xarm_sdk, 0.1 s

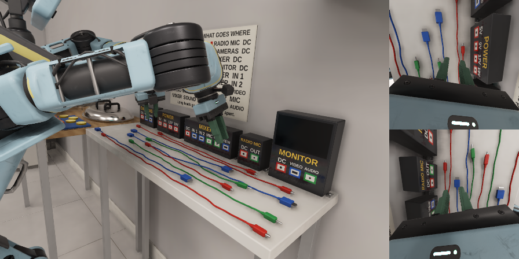R 557 -361 107, 25 -31 -92, -95 -26 -17, 24. L 556 39 104, 27 30 -92, 95 -27 19, 25. Base. Camera 29 -825 309, 65 72 -25, 75 -66 5
right.set_servo_cartesian([556.9, -360.5, 107.2, -169.5, -21.0, -78.3])
right.set_gripper_position(189)
left.set_servo_cartesian([556.3, 38.8, 104.2, 168.2, -20.6, 78.5])
left.set_gripper_position(191)
base.move(0.0, 0.0, 0.0)

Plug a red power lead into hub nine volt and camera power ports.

right.set_servo_cartesian([575.8, -386.0, 104.2, -169.5, -21.0, -77.8])
left.set_servo_cartesian([570.9, 43.8, 100.1, 168.2, -20.6, 79.0])
base.move(-0.2, -0.2, 0.0)
